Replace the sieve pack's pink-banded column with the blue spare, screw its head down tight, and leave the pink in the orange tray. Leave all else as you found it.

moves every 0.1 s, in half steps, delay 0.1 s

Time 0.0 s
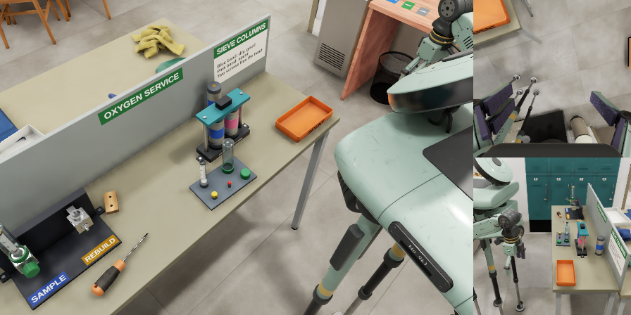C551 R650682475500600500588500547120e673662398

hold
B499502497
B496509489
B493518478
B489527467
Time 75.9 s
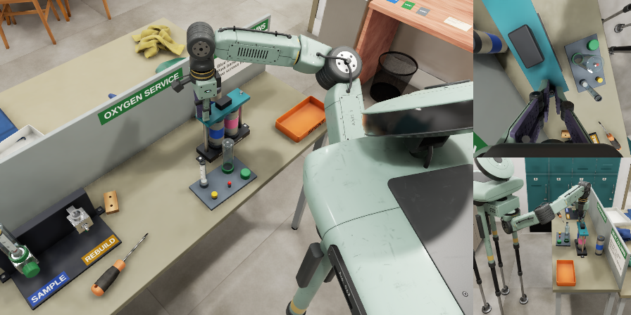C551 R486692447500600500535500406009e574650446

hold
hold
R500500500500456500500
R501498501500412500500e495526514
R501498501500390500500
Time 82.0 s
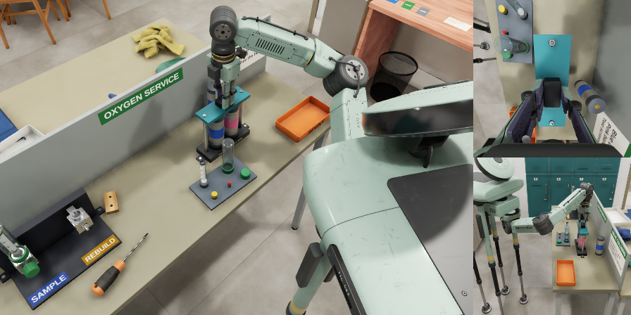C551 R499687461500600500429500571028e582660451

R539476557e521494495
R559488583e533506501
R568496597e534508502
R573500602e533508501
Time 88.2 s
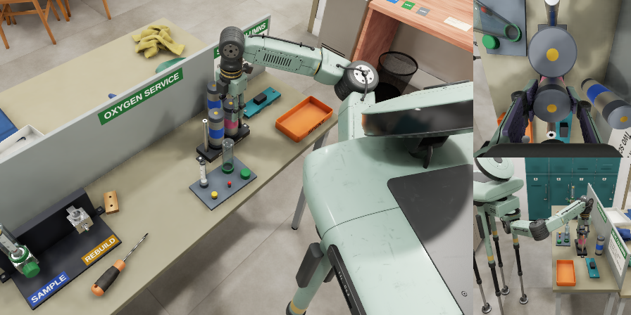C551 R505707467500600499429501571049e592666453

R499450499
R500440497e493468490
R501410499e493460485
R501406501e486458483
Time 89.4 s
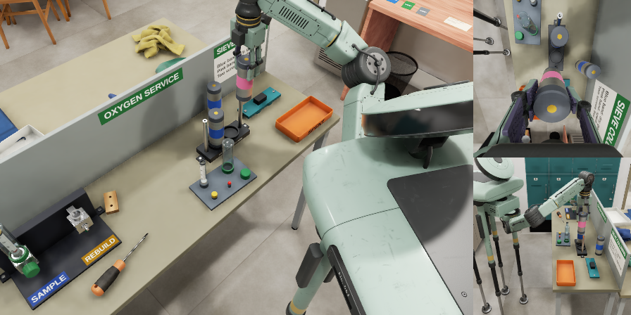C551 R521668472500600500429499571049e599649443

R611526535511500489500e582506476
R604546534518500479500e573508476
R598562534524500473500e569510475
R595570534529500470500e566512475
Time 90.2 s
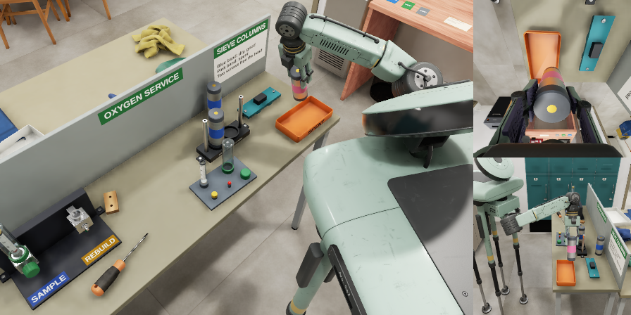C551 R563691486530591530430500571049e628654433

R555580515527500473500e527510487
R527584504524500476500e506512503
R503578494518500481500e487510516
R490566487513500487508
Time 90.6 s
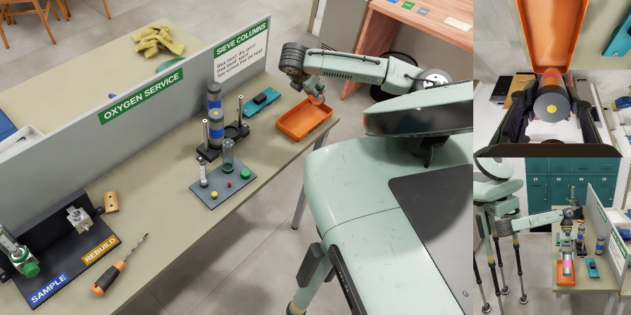C551 R573707489546576546429500571049e630656432

R480554480501500499500
R474548475492500509500
R471548472480500520500
R473554473472500529500
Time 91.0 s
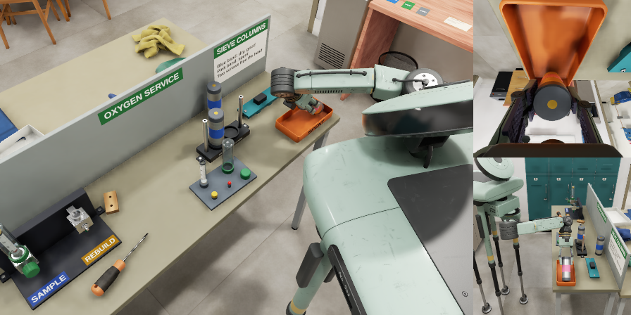C551 R569719485546577545429500571049e629661436

R477556478464500537500
R483554483460500542500e544568492
R489542489464500537500
R493530493473500527510
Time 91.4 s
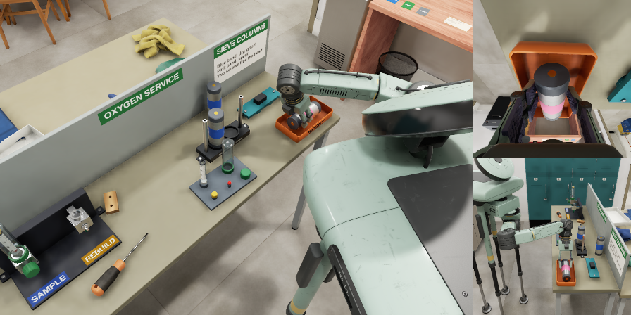C551 R565730481524594524430500571050e636674436

R496522496485500516500
hold
hold
hold
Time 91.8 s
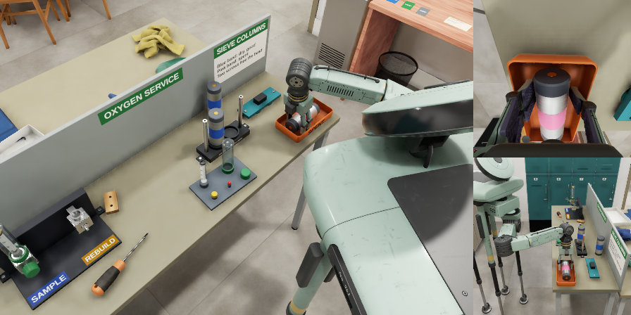C551 R564733480514598515430500571060e638678435

hold
hold
R501466499
R501430499497502500512
R500396500496514504500e489450494
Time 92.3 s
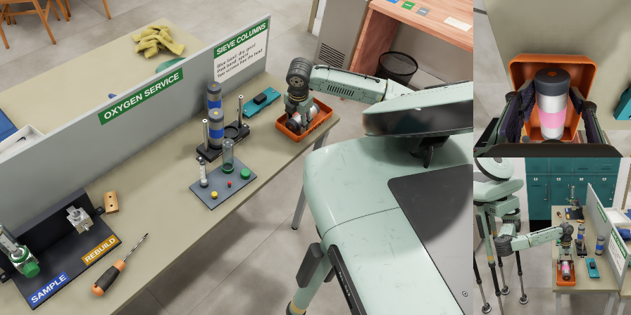C551 R564729480514598515430499571060e638676435

R500380500492530509500e484444493
R500372500489542514500e483444492
R496374499488550519500e482448493
R480388503489554520500e475450498
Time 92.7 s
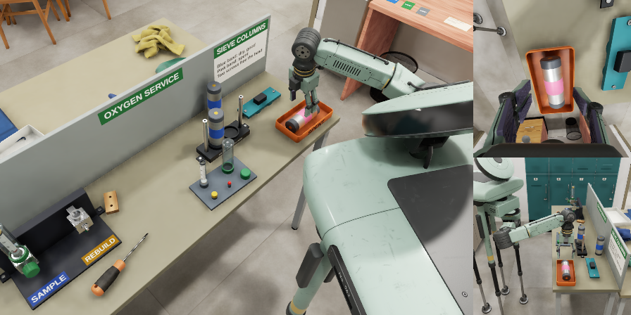C551 R564704480509599506447499585072e635664433

R460408506490558519500e465454505
R427440512493562518500e449462518
R401468518497564517500e440468525
R381490521500566514500e430474529
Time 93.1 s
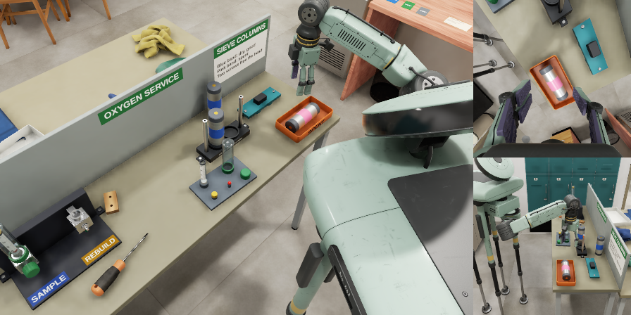C551 R553687481496600499486500599072e625656436

R373498524502566513500e423490539
R367502524503568514500e419504544
R369502526504568515500e416514544
R369504526506568514500e410514538
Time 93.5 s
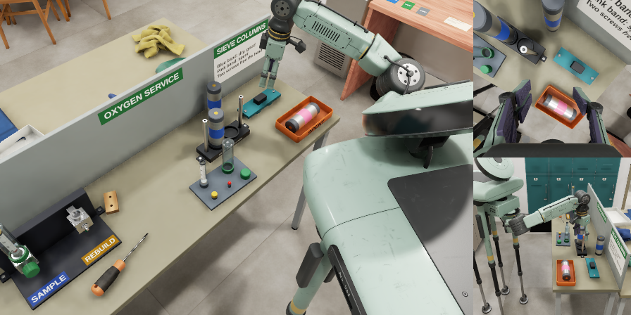C551 R528686486488599504533500594072e608655444

R372506526509562511500e404522538
R376518524509550508500e404522532
R391530523507534507500e414518522
R418536518504518504500e435514512
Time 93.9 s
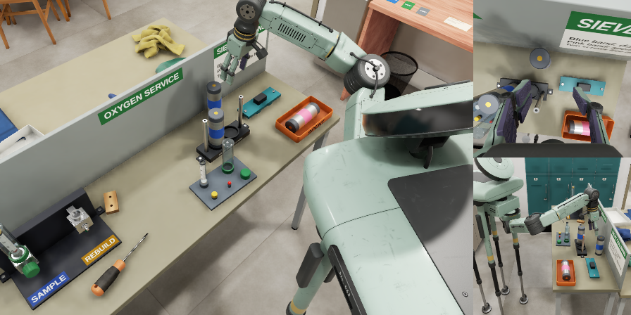C551 R503688491485598513567500575072e589659450

R441534512503508503500
R468522507
R489510503
hold
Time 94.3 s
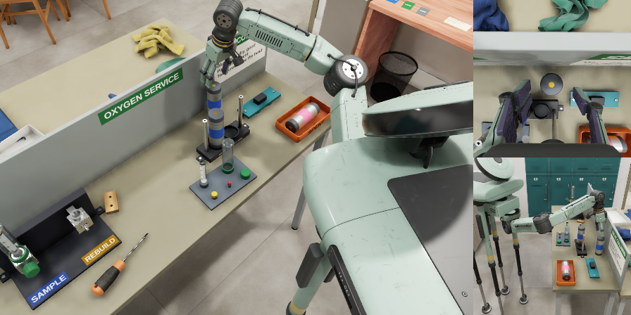C551 R492694493484598516571500571072e582661452

hold
R493532504
R489562509
R490578507e504534513
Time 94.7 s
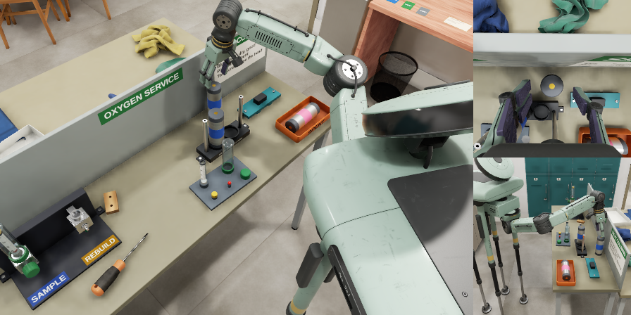C551 R491697494484597516571500571072e582664453

R497570503e511526508
R500554500
R501542501
R500524500
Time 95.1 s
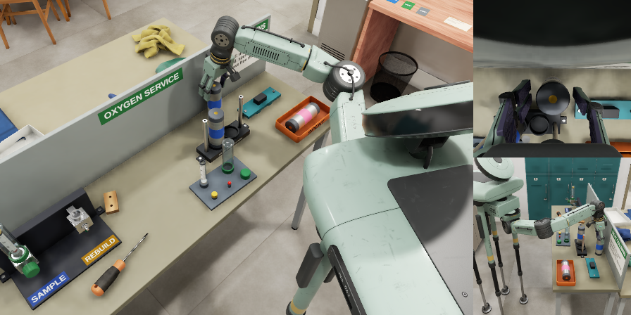C551 R491711494484597516571500571072e584669454

hold
R500500500
R501500501500500500460
R500500500500500500460
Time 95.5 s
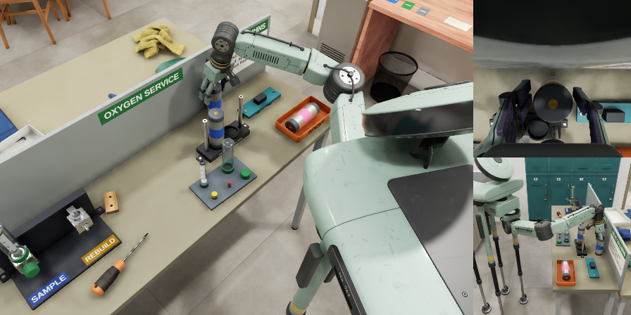C551 R491713494484597516571500571072e584670455

R500500500500500500460
R500500500500500500460
R500500500500500500460
R500500500500500500460
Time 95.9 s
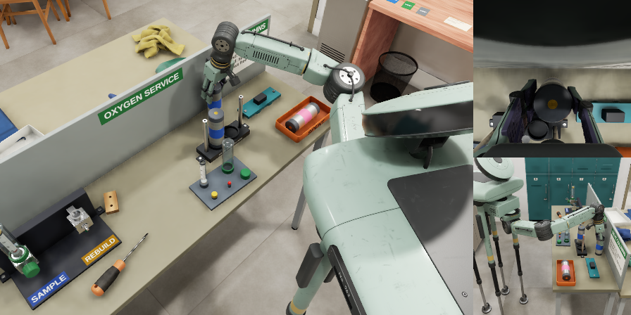C551 R491713494484597516571500571050e584670455

R500500500500500500490
R500500500500500500490
R500500500500500500490
hold
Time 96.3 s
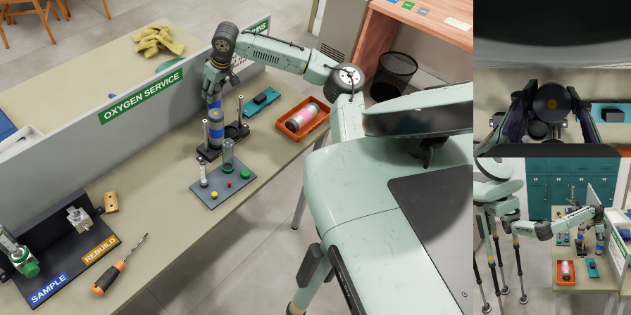C551 R491713494484597516571500571049e584670455

hold
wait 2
R501468499
R504434496
R506398494e490450485
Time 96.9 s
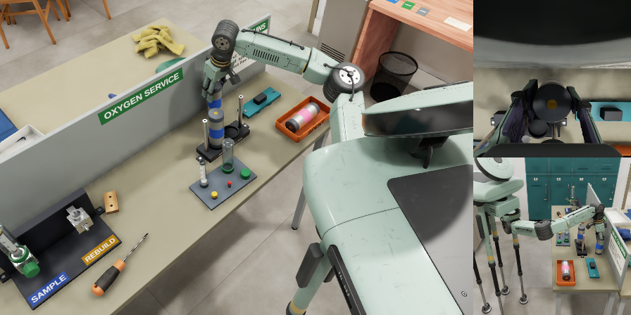C551 R491707494484597516571500571049e584667454

R508382491e487442479
R508370491e480438475
R507374490e476444473
R507388487501490499500e477450475
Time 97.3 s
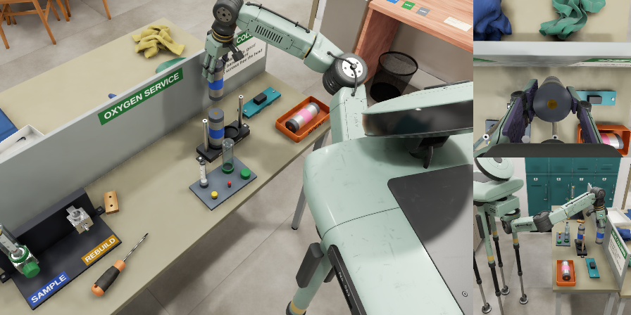C551 R493682492484597516571500571049e580656449

R510408481501476499500e488464480
R515440473500454500500e510486490
R519468463500434500500e524504501
R522490454500420500500e531518508
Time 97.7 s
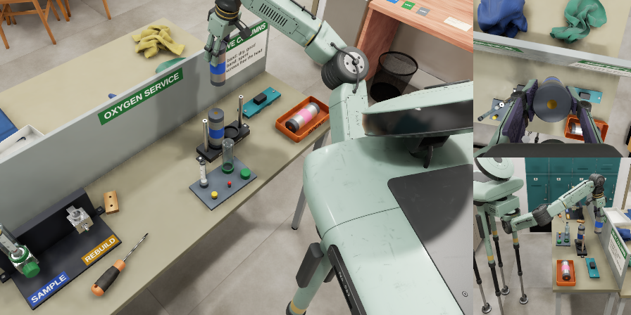C551 R496669487480597511546500589049e580651447

R522498452500414500500e527522512
R522500452500412500500e521528512
R522500452500412500500e514526511
R523500450499410499500e504524510
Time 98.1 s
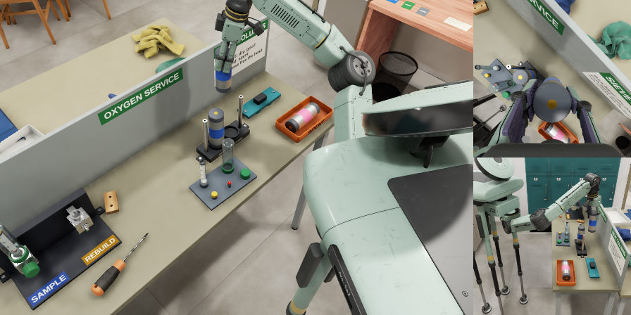C551 R500668477477597498486499599049e585657450

R523502450499412499500e499522510
R521510453499416499500e503514506
R518526462500430500500e514510503
R511564477500458500500e527526510
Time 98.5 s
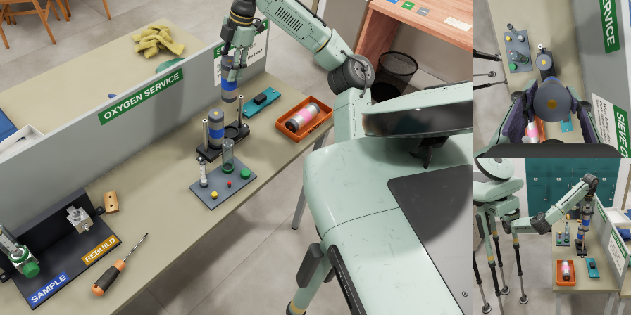C551 R504671468483597486434499575049e587660451

R504598493500484500500e543532508
R500616500e541538509
R501608501e533542509
R500586500e524542510
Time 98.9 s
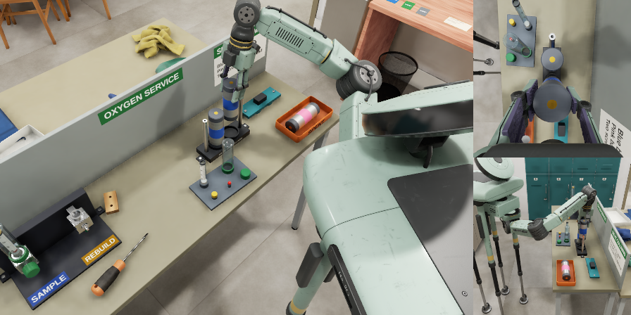C551 R505692466484597484429499570049e595668453

R500564500e516532507
R500532500
R501510499
hold
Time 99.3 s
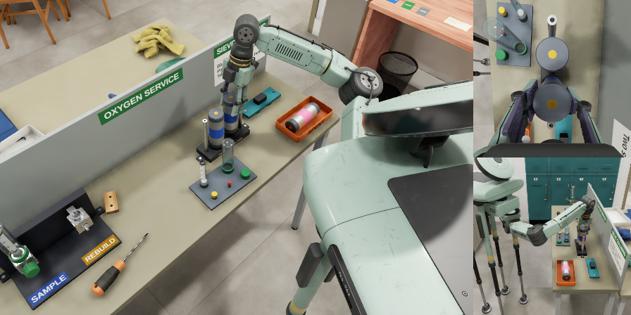C551 R505701466484597484429499571049e597672454

R500498500
R500500500
R500508500499500499500
R500514500
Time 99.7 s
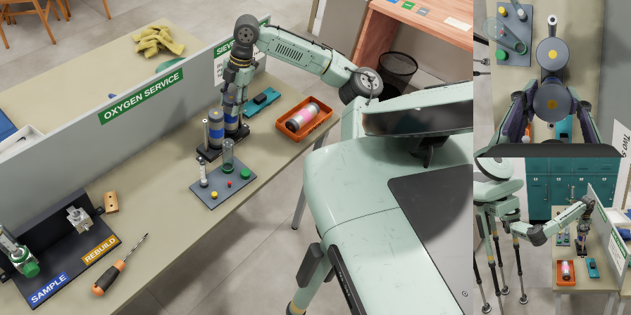C551 R505702466484597484429500571049e597673454

R500518500
R500518500500502500500
R501516501
R501514501
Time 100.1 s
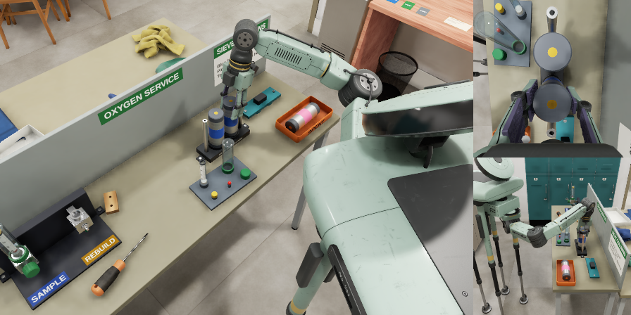C551 R505705466484597484430500571049e597675454

R500518500
R500522500
R500526500
R499528501
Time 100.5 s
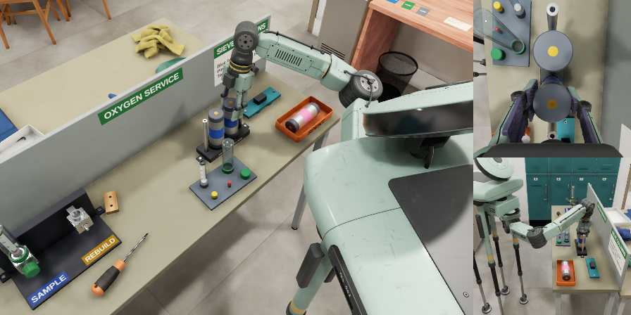C551 R505707466484597484430500571049e598676455

R499524501
hold
R500508500e501494499
R500498503
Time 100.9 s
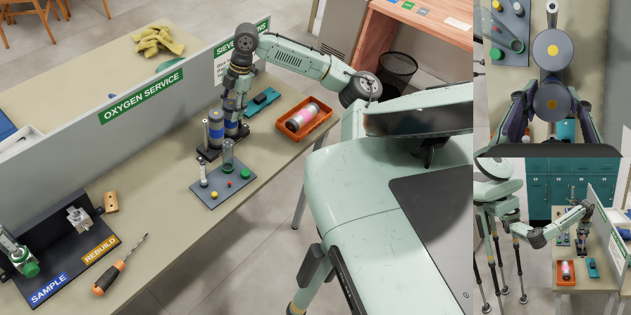C551 R505707466484597484430500571049e598676455

R501496501
hold
R500494500
hold
R500496500501500499519
hold
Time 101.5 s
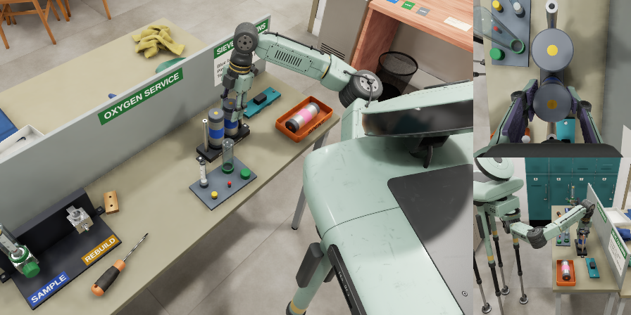C551 R505707466484597484430500571049e598675454

hold
hold
hold
hold
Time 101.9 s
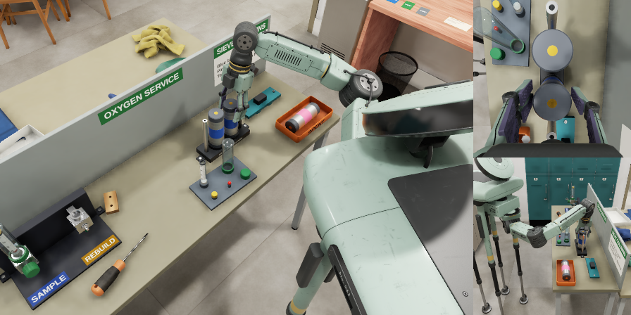C551 R505707466484598484430500571068e597675454

R500496500
R500468500
R501436504500500500482
R514422520501500499500e487456490
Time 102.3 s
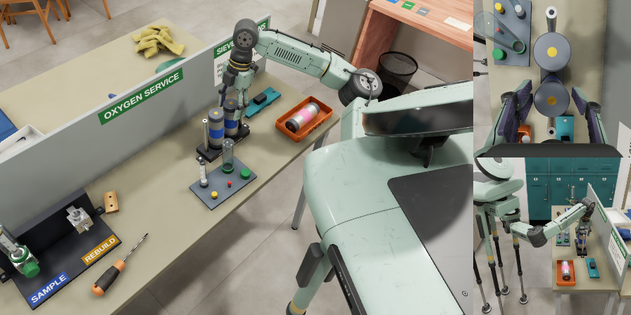C551 R505701467484598484430500571068e596672454

R529430542504500496500e491456489
R549458573508500491500e503468489
R562486597511500489500e504482493
R572500609513500487500e504490496
